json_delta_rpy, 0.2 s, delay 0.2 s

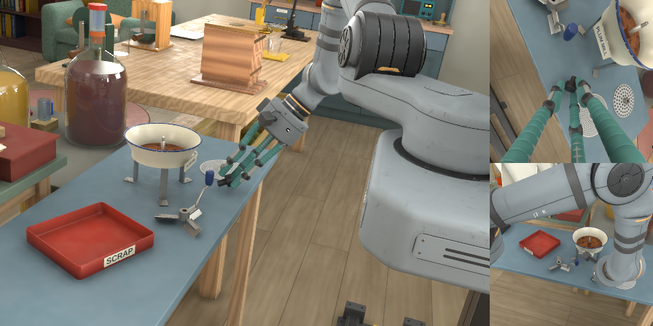R 447 -344 38, 53 24 -81, 74 35 58, 28. Camera 168 738 550, 21 -90 -39, -95 -28 12

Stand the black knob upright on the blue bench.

{"arm": {"position": {"x": -0.6, "y": -0.3, "z": 4.2}, "grip": 0.00}}
